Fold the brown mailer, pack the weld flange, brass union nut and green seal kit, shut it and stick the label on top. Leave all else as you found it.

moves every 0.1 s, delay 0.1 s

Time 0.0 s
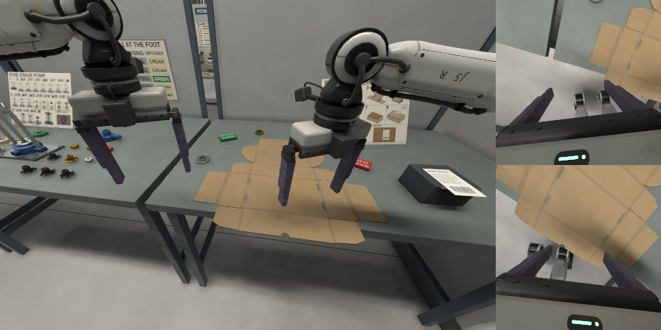C537 R534570319500600500596500527128e605515298 L446559325500600500596500528128e401503266

hold
R500497500 L500498500
R500491500e500491500 L500491500e500491500
R500483500e500482500 L500482500e500482500
R500477500e500478500 L500476500e500477500
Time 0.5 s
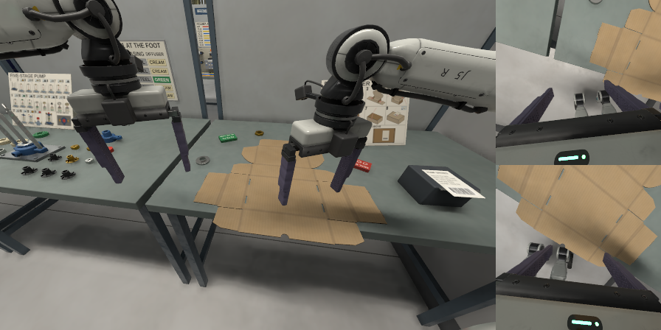C537 R534570319500600500596500527128e605517298 L446558325500600500596500528128e401504266

R500473500e499477500 L500474500e501477500
R500475500e499478500 L500476500e501478500
R500479500e500479500 L500479500e500479500
R500481500e500479500 L500480500e500479500
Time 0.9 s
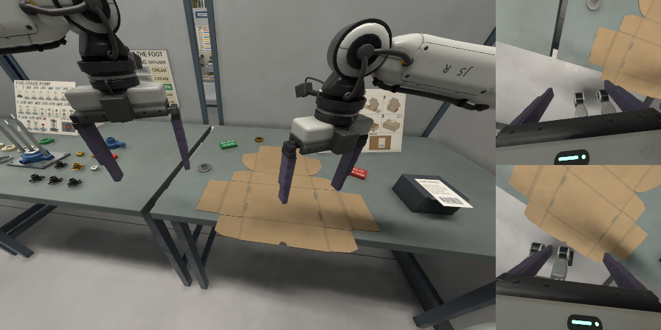C537 R534568319500600500596500527128e605516298 L446557325500600500596500528128e402504266

R500482500e500480500 L500482500e500480500
R500487500e501483500 L500487500e498483500
R500494500 L500494500
hold
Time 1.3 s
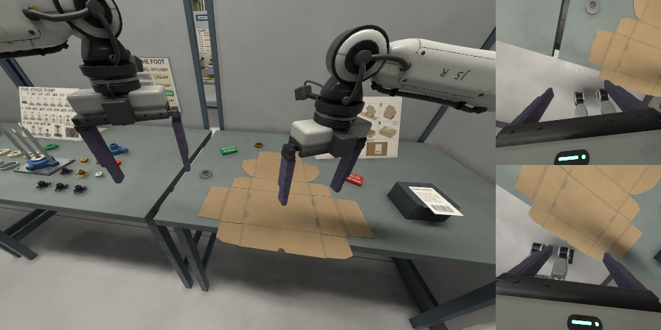C537 R534570319500600500596500527128e605515298 L446558325500600500596500527128e401503266

hold
hold
hold
B501500499
B504500490
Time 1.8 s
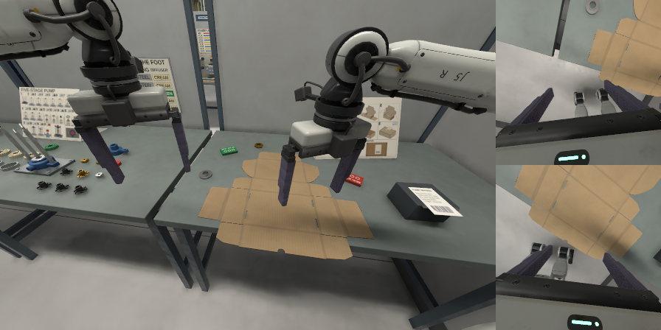C537 R534570319500600500596500527128e605515298 L446559325500600500596500528128e401503266

B510500475
L501500501 B517499460
R502501501 B523499447
L501501501 B527499437
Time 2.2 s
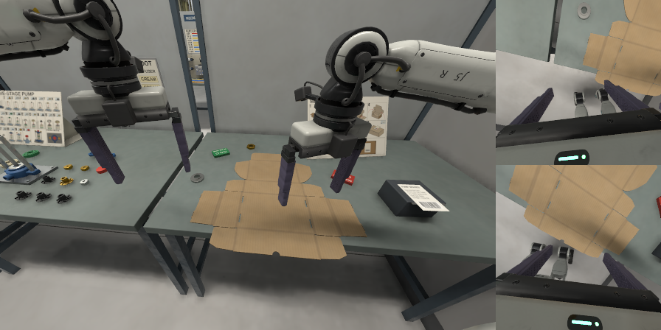C536 R534570319500600500596500527128e605515298 L446559325500600500596500528128e401503266

L501500501 B529498431
B529498431
L501500500 B527498434
B524499441
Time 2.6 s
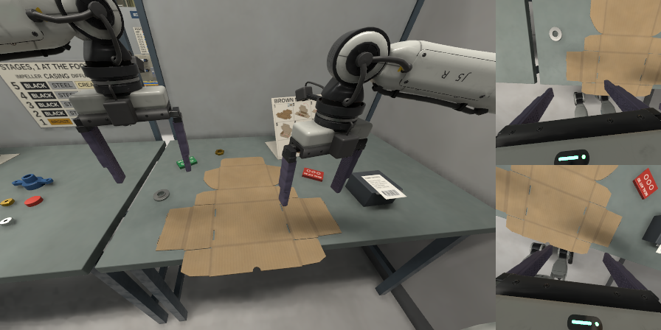C537 R534570319500600500596500527128e605516298 L446559325500600500596500528128e402503266

B519499452
B514499467
B507500483
R499499499 L499500499
